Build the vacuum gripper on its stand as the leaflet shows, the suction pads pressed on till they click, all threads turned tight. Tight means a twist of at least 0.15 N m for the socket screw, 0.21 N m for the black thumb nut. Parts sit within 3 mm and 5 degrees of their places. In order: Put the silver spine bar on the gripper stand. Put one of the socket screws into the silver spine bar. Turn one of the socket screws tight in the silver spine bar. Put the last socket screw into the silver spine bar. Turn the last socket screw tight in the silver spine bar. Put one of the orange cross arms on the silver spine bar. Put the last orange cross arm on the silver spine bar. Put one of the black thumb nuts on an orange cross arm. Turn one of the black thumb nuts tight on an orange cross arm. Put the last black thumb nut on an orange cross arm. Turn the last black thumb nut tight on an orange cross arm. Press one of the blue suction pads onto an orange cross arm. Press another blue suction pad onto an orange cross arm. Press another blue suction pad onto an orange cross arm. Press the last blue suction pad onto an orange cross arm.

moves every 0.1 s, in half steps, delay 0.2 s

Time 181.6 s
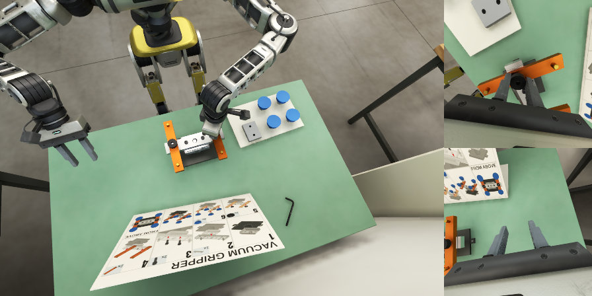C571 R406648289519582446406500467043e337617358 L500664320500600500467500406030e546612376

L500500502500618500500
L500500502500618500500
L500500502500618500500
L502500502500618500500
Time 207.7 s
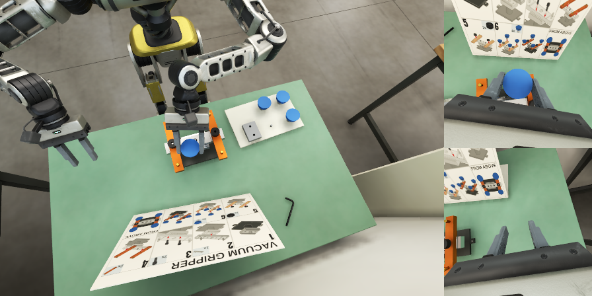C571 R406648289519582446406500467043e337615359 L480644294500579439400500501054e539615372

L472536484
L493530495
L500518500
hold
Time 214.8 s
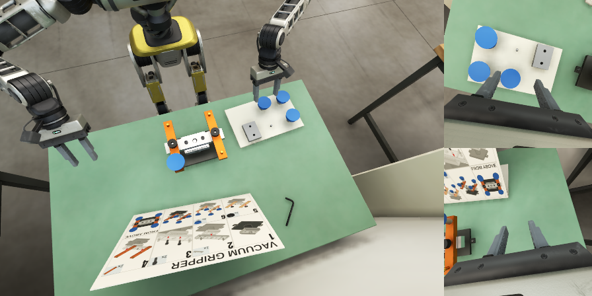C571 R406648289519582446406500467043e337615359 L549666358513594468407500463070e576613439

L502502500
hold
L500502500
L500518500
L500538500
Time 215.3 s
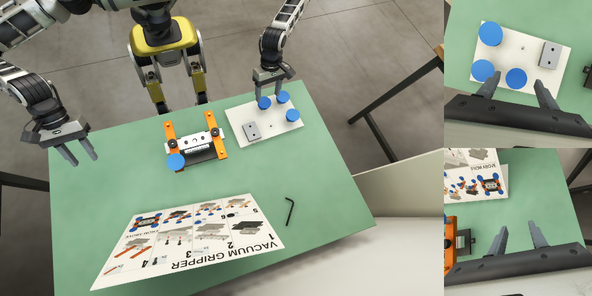C571 R406648289519582446406500467043e337615359 L551669359513594469408500462070e576613441

L500546500
L500546500500500498500
L500538500
L500528500500500500500
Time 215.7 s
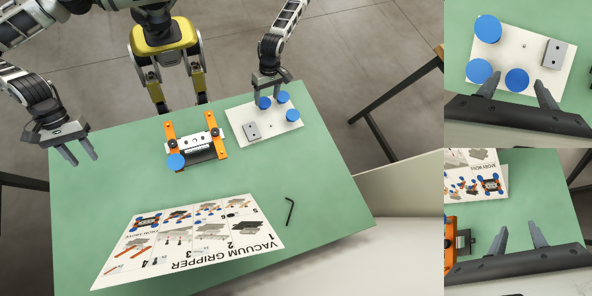C571 R406648289519582446406500467043e337615359 L551676359513594469408500462070e576615440

L500516500
hold
hold
L500500500500500500460
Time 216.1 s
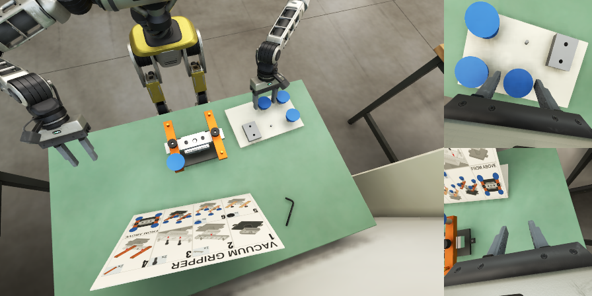C571 R406648289519582446406500467043e337615359 L551682359513594469408501462070e575617439

L500500500500500500460
L500500500500500500460
L500500500500500500490
L500500500500500500490
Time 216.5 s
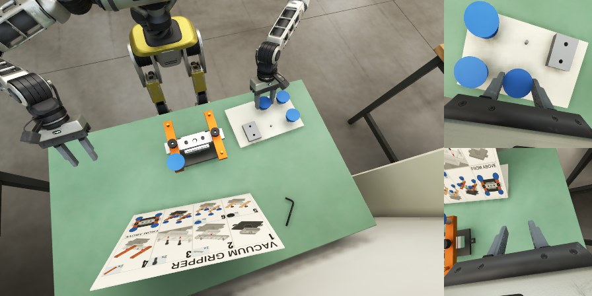C571 R406648289519582446406500467043e337615359 L551683359513594469408501462054e575617439

L500500500500500500490
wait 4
L500480500
L500456500500502500500
L496430498500508500500e503472504
L489414495500514500500
L475406491500518500500
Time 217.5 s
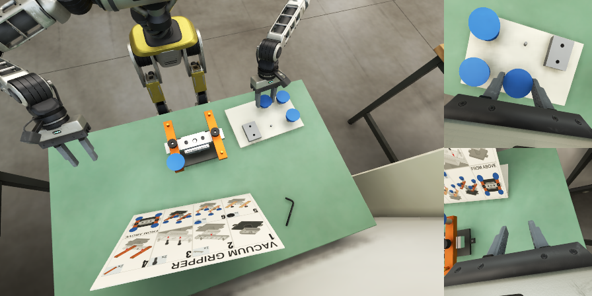C571 R406648289519582446406500467043e337615359 L551678359513594469407501462054e576616440

L460408485502520500500
L438422476502524500500
L421442470500526500500
L408466465500528500500
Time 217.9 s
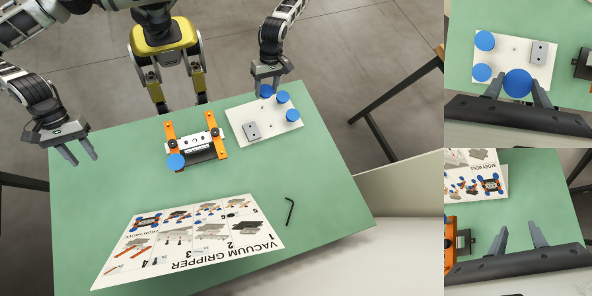C571 R406648289519582446406500467043e337615359 L545658357509594468403501474054e576611437

L402482462500528500500
L400494462500530502500
L398500461500530502500
L398500461500530500500e459506404
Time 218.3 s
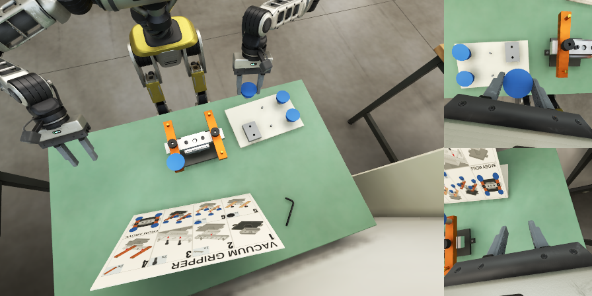C571 R406648289519582446406500467043e337615359 L526649350503594467400501495054e574614418

L398498461498530500500e456500412
L398500463498530502500
L398500463500528502500
L398500463500528500500
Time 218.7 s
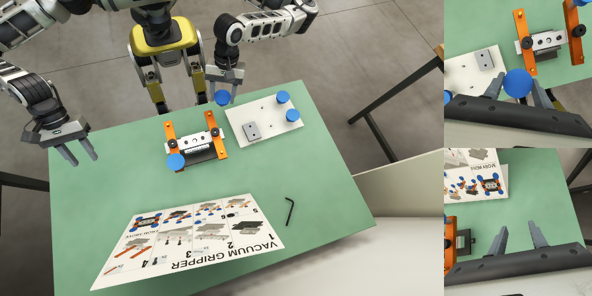C571 R406648289519582446406500467043e337615359 L503649342495594467402501518054e565615397

L400500464500526500500
L400500464498524502500
L402500464498522502500
L409500467500518500500
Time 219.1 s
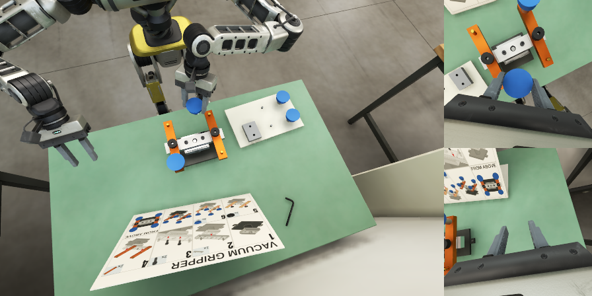C571 R406648289519582446406500467043e337615359 L480649334488594470408501539054e550616380

L423502473500514500500
L454510482
L483518494498502502500
L498514500
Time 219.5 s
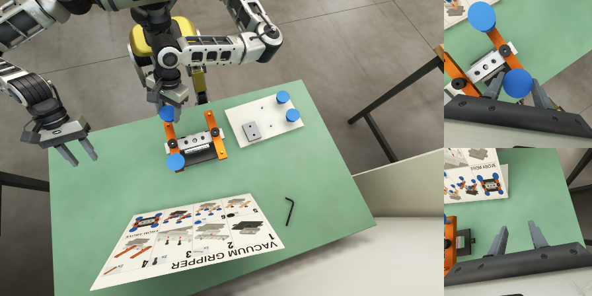C571 R406648289519582446406500467043e337615359 L460650327484594472414501552054e534615369

hold
hold
hold
hold
